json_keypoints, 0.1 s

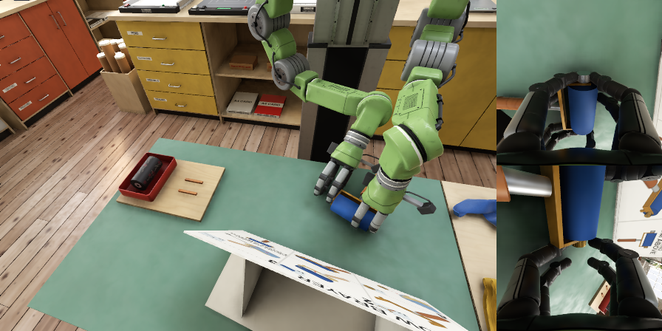R 450 -43 30, 61 -37 -70, 63 -31 71, 26, tips 18 -21 146, 18 21 147, -18 21 147, -18 -21 147. L 510 65 34, 0 0 -100, 84 -54 0, 15, tips 19 22 146, 18 -9 146, -18 -39 146, -18 36 146. Base. Camera 884 -123 603, -65 -20 -73, -21 97 -8
{"right": {"points": [376.1, 1.0, 114.2, 435.0, -36.0, 13.8, 464.2, -50.2, 46.8], "thumb": [18.4, -21.1, 146.3], "index": [18.4, 21.2, 147.1], "middle": [-18.4, 21.0, 146.6], "ring": [-18.4, -21.1, 146.6]}, "left": {"points": [510.1, 65.2, 154.1, 525.1, 55.8, 34.2, 495.9, 74.5, 34.1], "thumb": [19.1, 21.9, 146.0], "index": [18.4, -8.9, 146.0], "middle": [-18.4, -39.0, 146.3], "ring": [-18.4, 36.2, 146.3]}, "base": [0.0, 0.0, 0.000]}

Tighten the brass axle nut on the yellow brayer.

{"right": {"points": [376.1, 0.2, 113.0, 435.3, -37.1, 12.9, 463.7, -50.9, 45.1], "thumb": [18.4, -21.0, 146.2], "index": [18.4, 19.2, 146.1], "middle": [-18.4, 20.0, 146.6], "ring": [-18.4, -20.1, 146.6]}, "left": {"points": [510.2, 65.0, 153.1, 518.8, 59.6, 33.1, 501.7, 70.6, 33.1], "thumb": [19.4, 9.8, 141.9], "index": [17.4, 9.9, 136.3], "middle": [-19.4, -21.1, 143.4], "ring": [-19.4, 14.9, 142.2]}, "base": [0.1, 0.0, 0.000]}
